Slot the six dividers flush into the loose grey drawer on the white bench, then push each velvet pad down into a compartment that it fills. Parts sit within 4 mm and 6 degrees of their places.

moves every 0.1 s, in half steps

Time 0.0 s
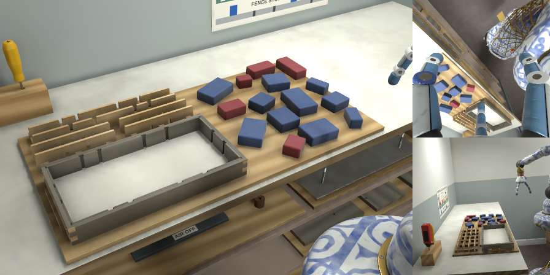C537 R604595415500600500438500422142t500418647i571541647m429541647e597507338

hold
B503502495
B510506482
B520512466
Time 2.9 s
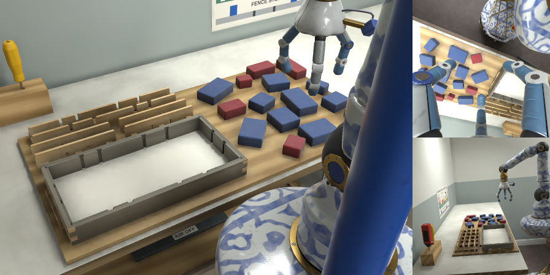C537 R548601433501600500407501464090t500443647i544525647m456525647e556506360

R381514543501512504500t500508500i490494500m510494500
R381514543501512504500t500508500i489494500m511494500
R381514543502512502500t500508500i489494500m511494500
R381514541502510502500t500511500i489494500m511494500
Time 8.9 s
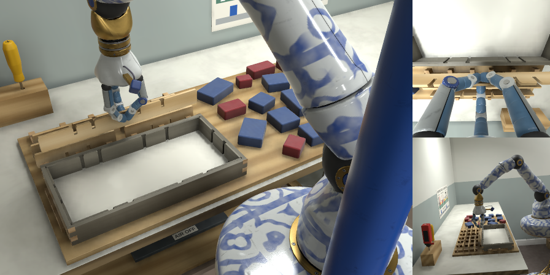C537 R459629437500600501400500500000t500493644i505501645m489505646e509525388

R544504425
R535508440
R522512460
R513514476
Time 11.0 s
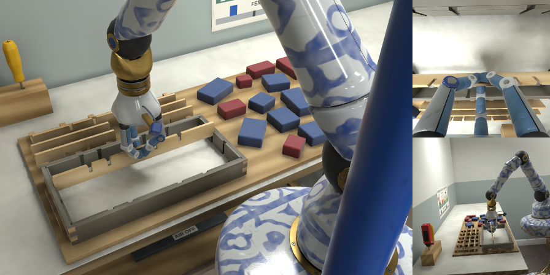C537 R468639422498600502400498501000t500493644i505501645m489505646e513520382

R500512500
R502518500
R502518500
R500518500t500517489i476488480m526486481e489510502
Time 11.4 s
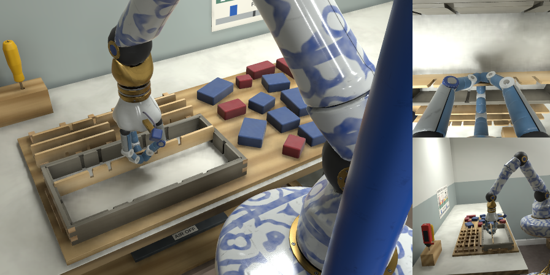C537 R468643422498600502400498501000t500493644i505501645m489506646e511522383

R500514500t500506497i491495495m509494495e489508502
R500510500t500499500i501500500m499500500e493504503
Rt500499500i501501500e498502502
Rt500499500i501501500m499501500
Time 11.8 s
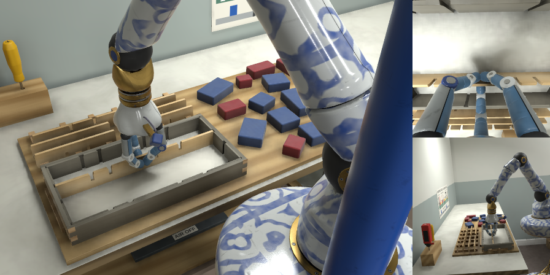C537 R468645422498600502400498501005t500490645i507502646m487507646e509523384

Rt500498499i501501499m499501499
Rt500497499i502502499m498501499
Ri502502499m498501499
Rt500498500i502502500
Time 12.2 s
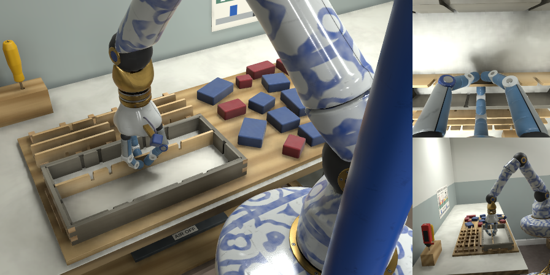C537 R468645422498600502400498501009t500488644i509503645m486508645e509523384

R500498500t500501500i501501500m501500500
R500486500
R500470502t500498501i504503501m500500501
R496454509498500500500t500496502i505504501m499501501
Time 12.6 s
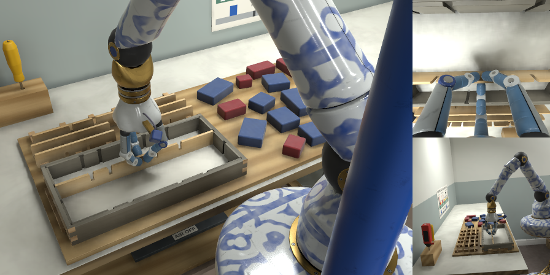C537 R468643422498600502400498501010t500488644i510504645m486508645e511522383

R487446522t500495502i505504501m498501501
R471456551t500496502
R458474579i502502501
R446490595498498500500
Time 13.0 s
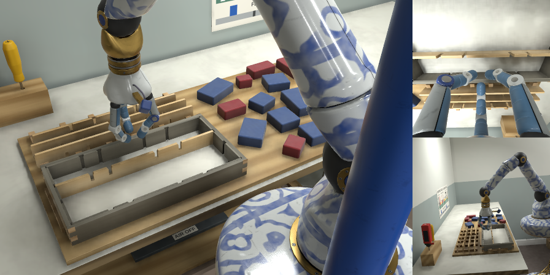C537 R462633432499600501400499501019t500483646i515508646m484509646e510524386

R446498597498498500500t500499500
R449504594
R452506588500498500500e459574553
R458510575500498500500
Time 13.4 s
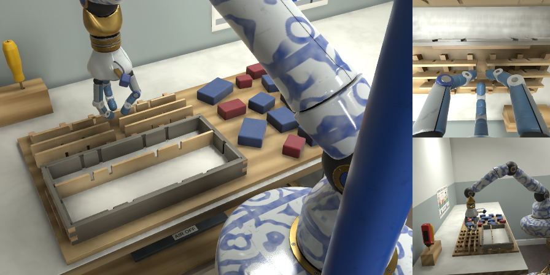C537 R451633451500600499400500500020t500482646i516509647m484509647e501539399

R466514556
R480516537
R488518520
R494512509
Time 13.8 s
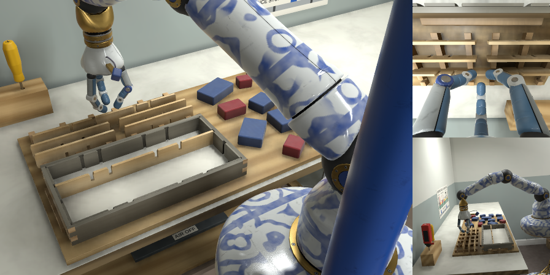C537 R445636462500600499400500499020t500482646i516509647m484509647e497550406

hold
R500500500500500500500
R500498498
hold
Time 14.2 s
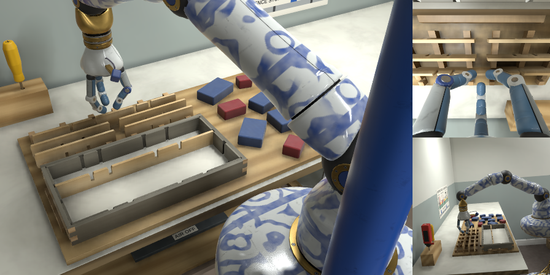C537 R444637462500600499400500499020t500482646i516509647m484509647e497550406

R500500500
R500508500
R498514500
R498520500
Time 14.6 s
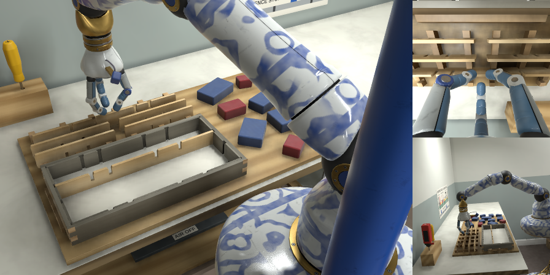C537 R444638462500600499400500499020t500482646i516509647m484509647e496551406

R500524500
R502526500
R500522500t500503500i498499500m502499500
R500516500t500505500i496498500m504498500
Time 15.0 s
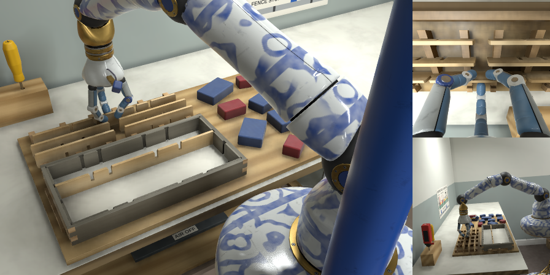C537 R444644462500600499400500499020t500482646i516509647m484509647e496553407

R500508500
R500504500t500505500i496497500m505498500
Rt500505500i496497500m505498500
Rt500505500i495497500m501500500
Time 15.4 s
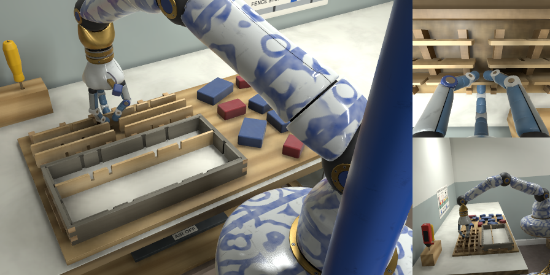C537 R444645462500600499400500499010t500488647i511506647m488507647e495554407

Rt500499500i495498500
Ri495498500m500500499
Rt500500499m502498499
Rt500513494i486493491m515491491
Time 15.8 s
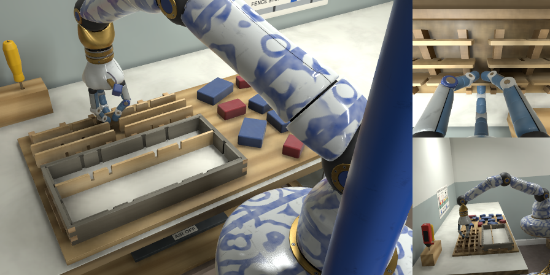C537 R444645462500600499400500499008t500488647i508504648m487507647e495554407

Rt500523487i475486479m527484480
R500496500t500527482i468483469m535481470
R500482500m534481471
R502464498i470484471
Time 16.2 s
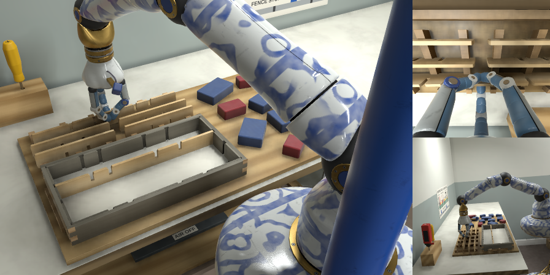C537 R444643462500600499400500499000t500494645i505502646m489506646e496553407

R503440496
R506428489500500498500
R513444476500504498500
R520470463500510500500
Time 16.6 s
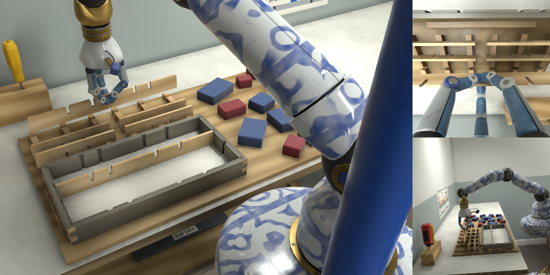C537 R445631460500600500400500500000t500494645i505502646m489506646e499545403

R520486463500522500500
R518494469500536498500
R516498473498550498500
R516498473498562500500
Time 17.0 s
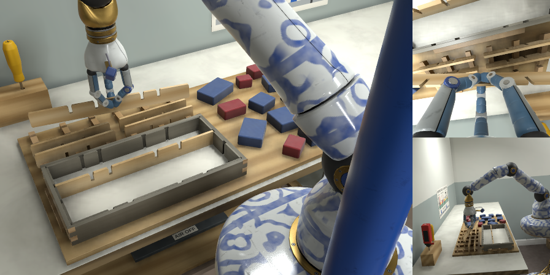C537 R449629453501600500402501521000t500494645i505502645m489506646e501537397

R516498471500568500500
R518500471500570498500
R518500471500570498500e493484464
R516498473500570500500
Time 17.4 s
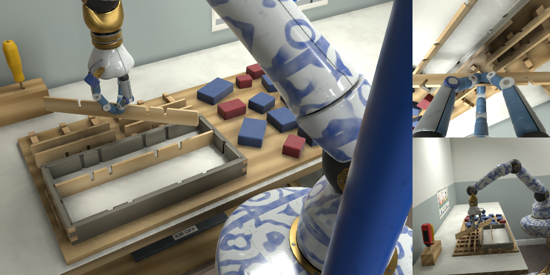C537 R454629446501600500430501572000t500494645i505502645m489506646e500533389

R516498471500572500500
R518500471500572500500
R516498473500570498500
R516498471498570498500
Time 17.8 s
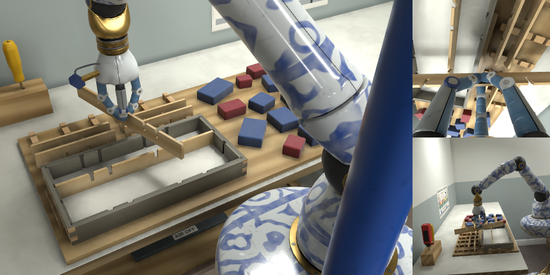C537 R458629439500600500478500598000t500494645i505502645m489506646e501529382

R516500471500570500500
R516500471500570500500
R518498471500572498500
R516498473500572498500e495494462
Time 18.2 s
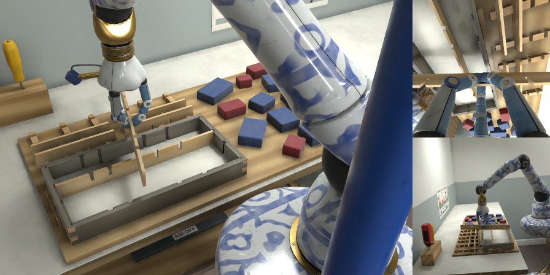C537 R461629433501600500532500595000t500494645i505502645m489506646e501526376

R516500471500570500500
R516500471500570500500
R518498473500570498500
R516500471500570498500
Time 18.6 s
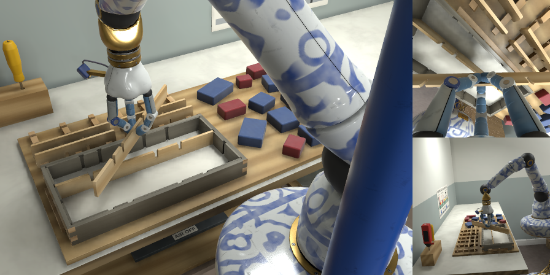C537 R465629428500600500572500569000t500494645i505502645m489506646e501525368

R516500471500570500500
R516500471500568500500
R516500473500560498500
R516502473500548498500
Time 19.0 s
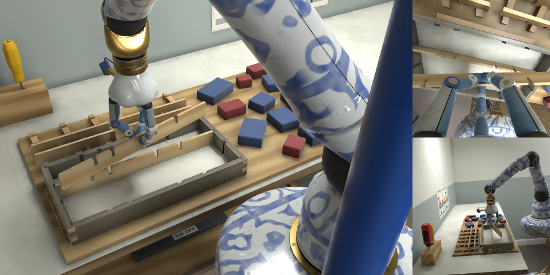C537 R469629420500600500598500519000t500494645i505502645m489506646e502523361

R518504471500532500500e504496472
R518506471500520500500e507494477
R513510476e505496485
R510514482e504498493
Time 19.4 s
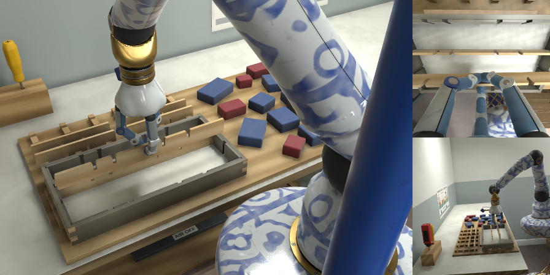C537 R472630415500600500600500501000t500494645i505502645m489506646e504522356

R506510489
hold
hold
hold
R500502502496502497500
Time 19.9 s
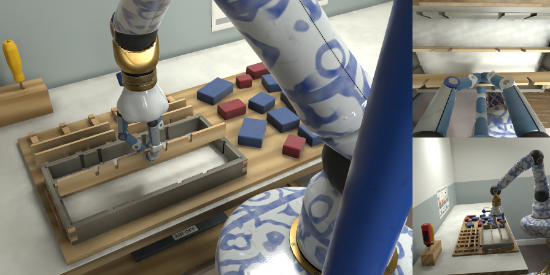C537 R473632413501600500600499502000t500494645i505502645m489506646e504522356

R500506502495504495500
R500514502497504495500
R500520500
R500518500
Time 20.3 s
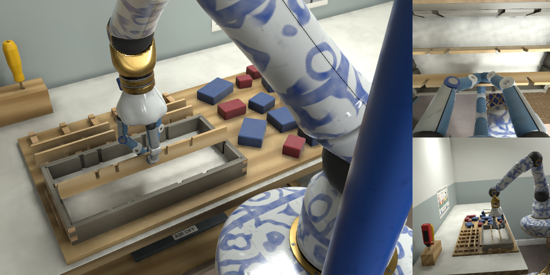C537 R473635413504600497600496499000t500494645i505502645m489506646e500525357

R500514500
R500514500
R500514500
R500508500
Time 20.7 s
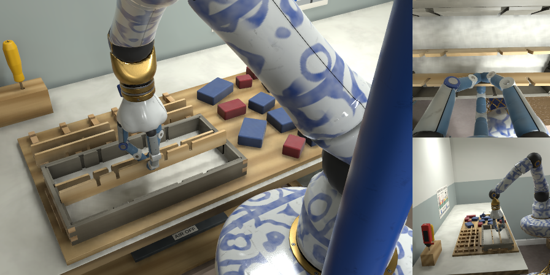C537 R473639413504600497600496499000t500494645i505502645m489506646e499526358

hold
R502500500
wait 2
R500500500
R498500500
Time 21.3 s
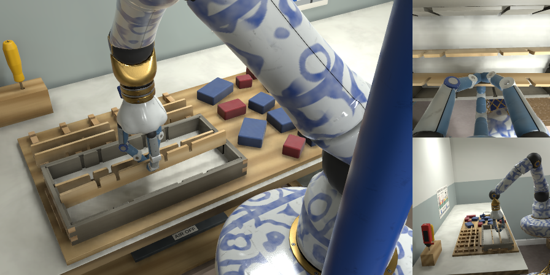C537 R473639413504600497600496499000t500494645i505502645m489506646e498526358

R498498500500500502500
R498498500
hold
hold
R500500500
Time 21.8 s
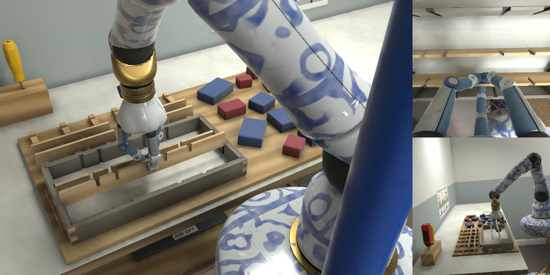C537 R473639413503600497600497499000t500494645i505502645m489506646e499526358

R500500500500500502500
R502504500
R502506500499500504500
R502512500
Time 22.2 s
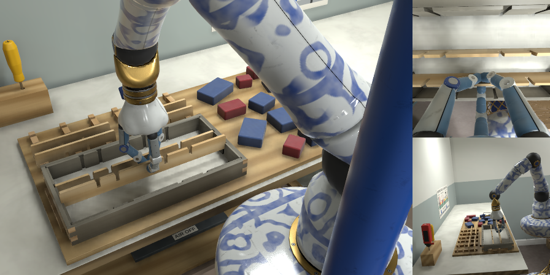C537 R473640413501600497600499499000t500494645i505502645m489506646e499526359

R500516500
R500518500
R500518500t500518488i476487480m526485480
R500514500t500506497i491495495m510494495
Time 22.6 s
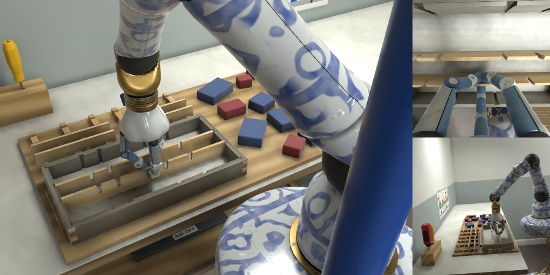C537 R473644413501600497600499499001t500493645i505502646m489506646e497527360

R500510500t500499500i501500500m499500500
Rt500499500i501501500m499500500
Rt500499499i501501499m499501499
Rt500498499i501501499m499501499
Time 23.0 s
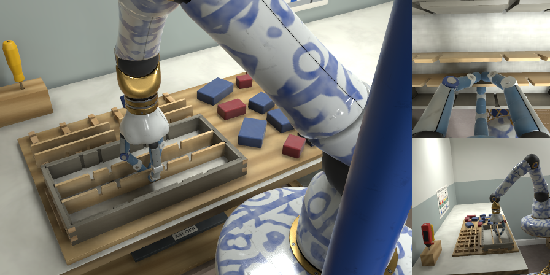C537 R473645413501600497600499499006t500491645i508503646m486508647e496528361

Rt500495500i505503500m497502500
Rt500493501i507505500m496502500
Rt500494502i506505501m498501500
Ri504503501m501500500
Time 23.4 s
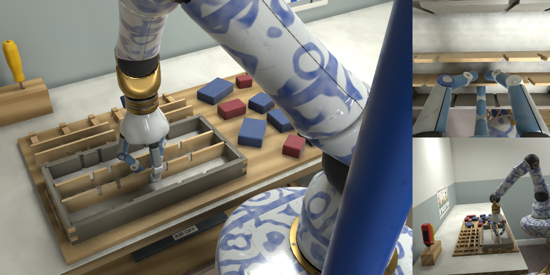C537 R473645413501600497600499499017t500485646i513507646m484509646e496528361

R500490500
R500476500t500498500i502501500m501500500
R493460503t500498500m499500500
R484448509m499500500
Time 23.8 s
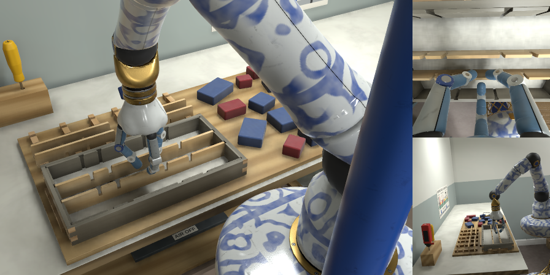C537 R472639414500600497600500499020t500482646i515509646m484509647e499526360

R459452522
R429470539
R408486551502498500500
R401496556
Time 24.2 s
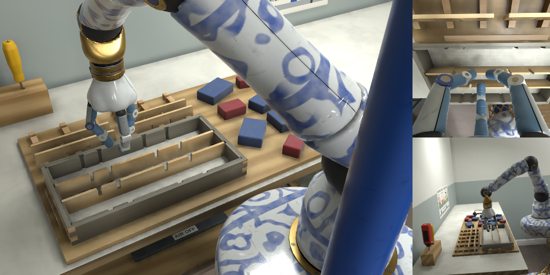C537 R455632422501600498600499500021t500481646i516509646m484509647e494531362

R403502554
R408504553502498502500
R420508545e462564539
R433512538504500503500
